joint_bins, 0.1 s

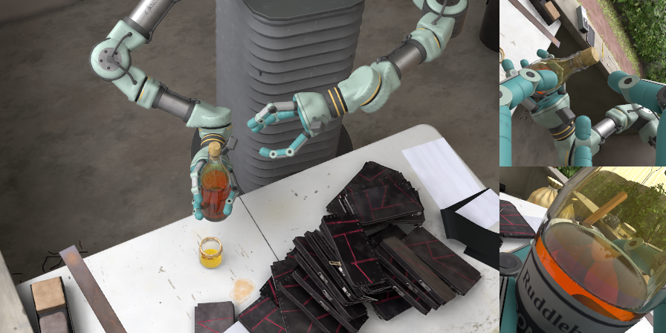R joints 42 55 -80 109 111 93 -8, 583 -374 129, 95 -32 0, -32 -95 0, 58, tips 0 -39 153, 29 20 147, -30 20 148. L joints 89 3 -94 67 -40 36 -76, 549 -256 294, -4 -94 -33, -4 -33 94, 56, tips 0 36 146, 31 -18 147, -31 -18 147. Torso joints 326. Camera 1498 -612 1491, -58 21 -79, 30 95 3

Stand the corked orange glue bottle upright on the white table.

126 126 127 123 125 127 132 77 128 128 128 128 128 128 128 128 128 128 128 128 128 128 128 128 101 128 128 128 128 128 128 128 128 128 128
